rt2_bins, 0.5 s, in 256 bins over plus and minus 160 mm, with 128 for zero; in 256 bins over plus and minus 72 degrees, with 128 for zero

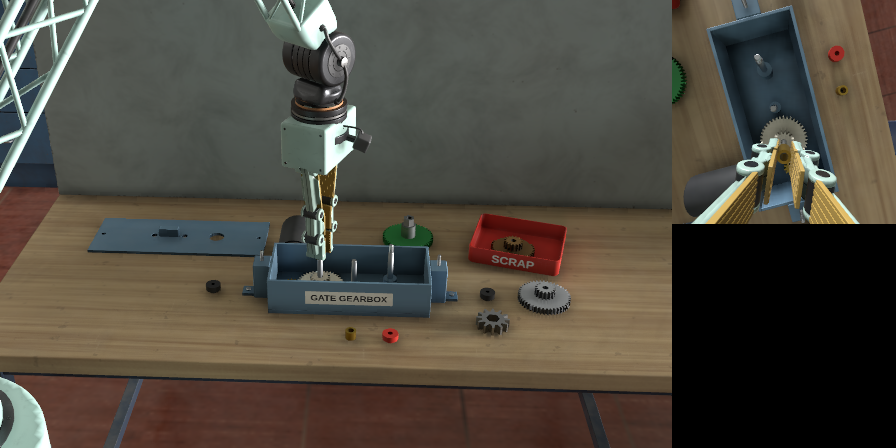R 551 -443 108, 0 0 -100, -92 39 0, 16. Base. Camera -731 -521 884, 87 3 -50, 4 -100 1

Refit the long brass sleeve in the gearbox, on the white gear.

0 128 128 102 128 128 128 237 128 128 128
